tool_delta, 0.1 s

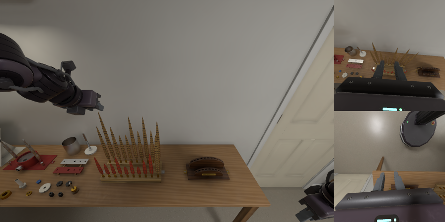R 454 505 162, -2 100 5, -99 -2 -12, 26. L -272 235 406, 0 71 71, 100 0 0, 28. Base. Head 0 31. Camera 833, 0 52 85, 100 0 0

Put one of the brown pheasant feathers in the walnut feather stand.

R483506510499494485500 L500500500500500500501 B500500500
